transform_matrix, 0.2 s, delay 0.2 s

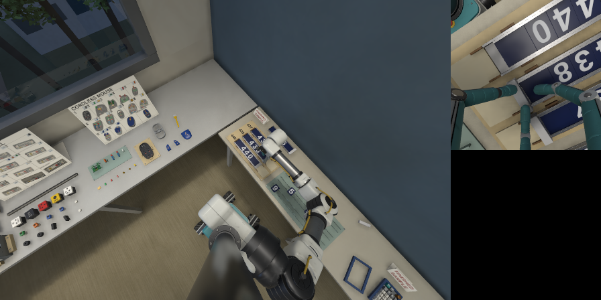R 475 110 26, 0 -1 -100, 94 34 0, 29, tips 0 -22 198, 18 10 199, -18 9 198. Base. Camera 13 32 1146, 26 25 -93, 69 -72 0
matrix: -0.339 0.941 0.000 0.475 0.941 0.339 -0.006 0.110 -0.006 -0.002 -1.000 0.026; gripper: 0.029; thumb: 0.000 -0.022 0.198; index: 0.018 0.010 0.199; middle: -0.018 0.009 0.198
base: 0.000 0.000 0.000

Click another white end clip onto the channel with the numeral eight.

matrix: -0.338 0.941 0.001 0.475 0.941 0.338 -0.003 0.110 -0.003 0.000 -1.000 0.010; gripper: 0.000; thumb: 0.000 -0.002 0.192; index: -0.005 -0.003 0.190; middle: 0.006 -0.003 0.190
